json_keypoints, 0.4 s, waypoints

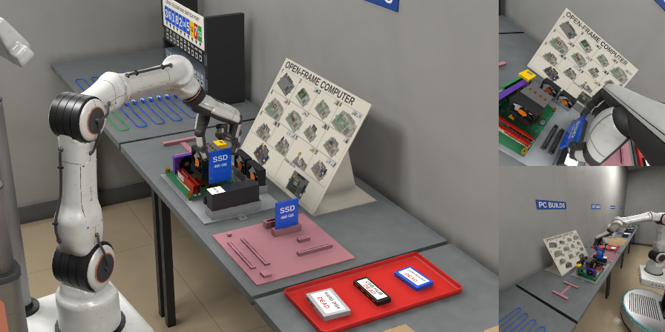R 576 230 983, 0 -1 -100, 99 -12 0, 41, tips 22 24 176, 21 109 178, 9 64 89, -15 61 80, -31 60 72. Base. Camera -474 -1521 1888, 50 76 -42, 84 -55 0
{"arm": {"points": [576.0, 231.2, 1103.4, 545.3, 233.8, 983.4, 606.3, 226.6, 983.4], "thumb": [21.7, 23.7, 176.3], "index": [21.1, 109.1, 177.7], "middle": [9.1, 63.8, 88.7], "ring": [-14.7, 61.2, 79.8], "little": [-31.2, 59.5, 72.4]}, "base": [0.0, 0.0, 0.000]}

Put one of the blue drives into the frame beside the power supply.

{"arm": {"points": [575.3, 230.6, 1058.4, 552.0, 233.3, 938.4, 598.0, 228.0, 938.3], "thumb": [22.9, 43.4, 173.4], "index": [23.6, 90.9, 175.0], "middle": [9.1, 63.4, 89.0], "ring": [-14.6, 60.9, 79.9], "little": [-30.4, 59.1, 72.9]}}
